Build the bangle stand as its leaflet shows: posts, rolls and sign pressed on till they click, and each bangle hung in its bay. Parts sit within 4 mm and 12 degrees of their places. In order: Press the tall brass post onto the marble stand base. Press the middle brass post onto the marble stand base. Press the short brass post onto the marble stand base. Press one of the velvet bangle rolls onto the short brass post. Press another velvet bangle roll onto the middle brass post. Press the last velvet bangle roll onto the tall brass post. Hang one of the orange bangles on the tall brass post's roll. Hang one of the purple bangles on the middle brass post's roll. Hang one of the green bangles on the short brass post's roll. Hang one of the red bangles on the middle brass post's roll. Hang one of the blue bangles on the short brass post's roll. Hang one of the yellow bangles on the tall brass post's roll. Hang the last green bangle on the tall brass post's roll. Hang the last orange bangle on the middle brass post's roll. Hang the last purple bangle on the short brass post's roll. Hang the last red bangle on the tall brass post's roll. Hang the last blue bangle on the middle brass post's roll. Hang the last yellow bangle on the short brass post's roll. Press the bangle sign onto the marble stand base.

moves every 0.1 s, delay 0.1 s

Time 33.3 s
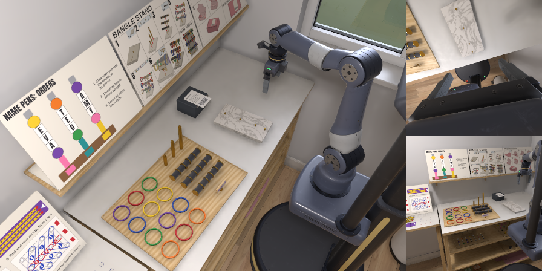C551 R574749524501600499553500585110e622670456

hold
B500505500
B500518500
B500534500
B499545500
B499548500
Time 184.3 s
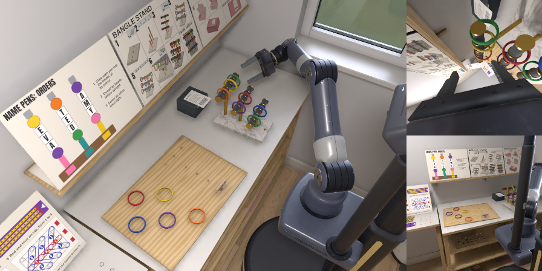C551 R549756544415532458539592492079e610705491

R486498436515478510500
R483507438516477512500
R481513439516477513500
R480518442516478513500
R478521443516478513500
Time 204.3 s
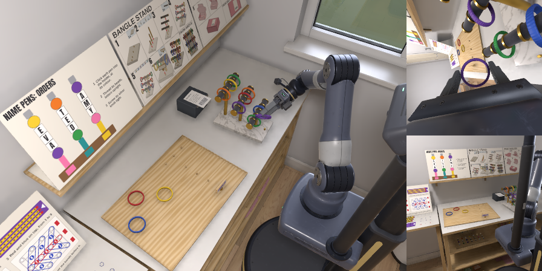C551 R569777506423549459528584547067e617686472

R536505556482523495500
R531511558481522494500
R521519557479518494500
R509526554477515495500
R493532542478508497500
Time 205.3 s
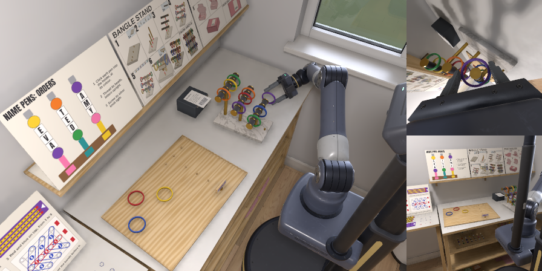C551 R579795549415541466551582473067e625721500

hold
hold
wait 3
R499500498
hold
R499499498
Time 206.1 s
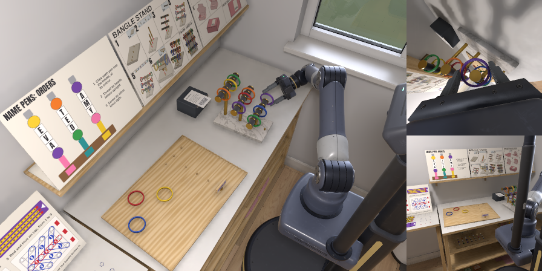C551 R578796549415541466551582473067e624721501

hold
hold
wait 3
R497499493
R493500486
R490500480
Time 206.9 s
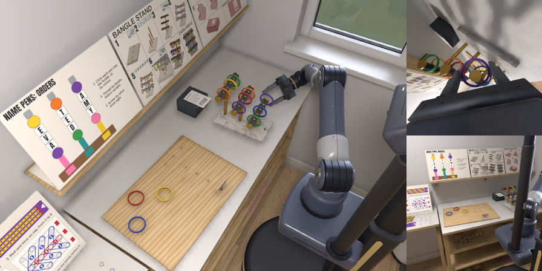C551 R577796548415541466551582473067e624720500

R489501478
R492504484
R497507492499500500510
hold
R500501499
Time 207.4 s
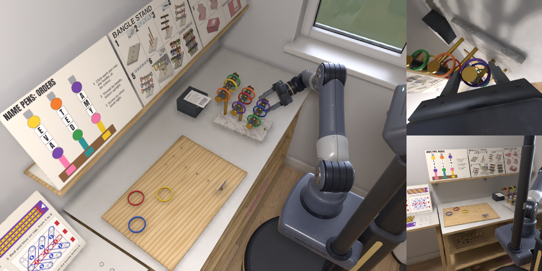C551 R573798539415541466551582472070e622715498

hold
hold
hold
hold
hold
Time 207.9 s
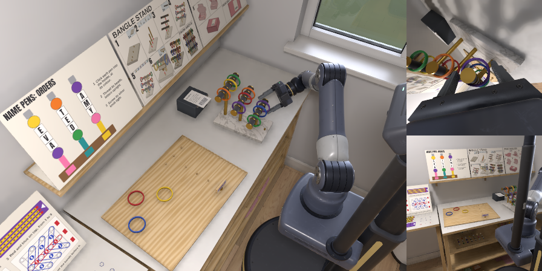C551 R573799539415541466551582472077e622716498

R501499500
R508495501500499500500
R514491500500498498500
R513486492499497494500
R507483479498494490500
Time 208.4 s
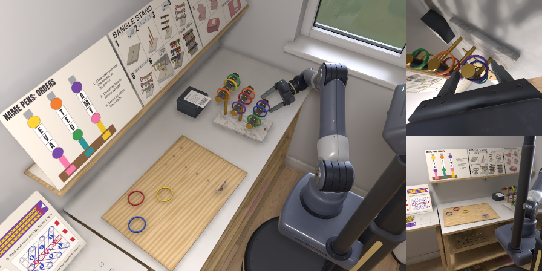C551 R577796540417542464553580473077e623715498

R497481464498490484500
R488481453498487481500
R480483446499485481500
R475486445500484482500
R469490447502484485500
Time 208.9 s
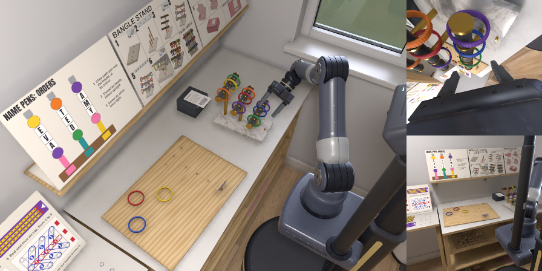C551 R570786514446565446581557488077e611694481

R464495450504484488503
R460500454505484491500
R457504458505485494500
R454508461506485498500
R452511464507485501500
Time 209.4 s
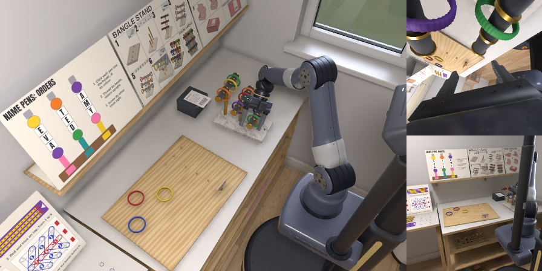C551 R551786492472576441589544515080e597687469

R450513467508486503500
R450515470508487504500
R449517472508487505500
R447517473509487507500
R447516473509487508500
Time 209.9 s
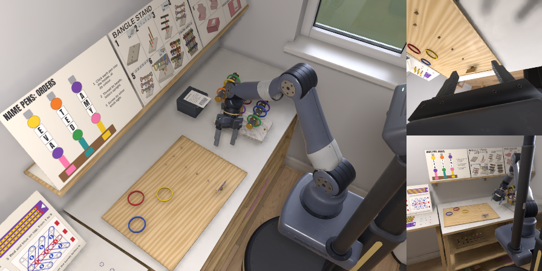C551 R523795475483583448578544544080e580689461

R447515473510486508500
R447515472511486509500
R447513472511487510500
R446511472512486510500
R446510471513486510500
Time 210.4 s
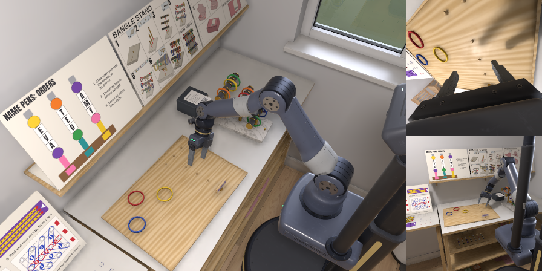C551 R494803460482590460556543571080e564695452

R446508471514486511500
R446506471514485512500
R446505470515485513500
R446504470515485514500
R445501469516484514500
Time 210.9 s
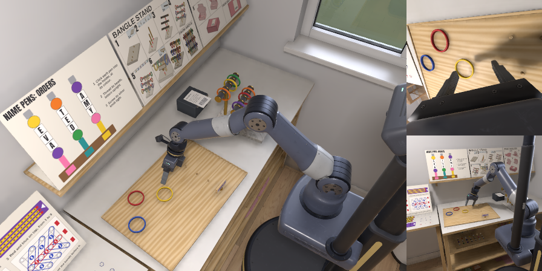C551 R465808443472593478525529592080e550703439

R445500469517484515500
R450499471516486515500
R457498475514488513500
R470502482510491510500
R483506490506495506500
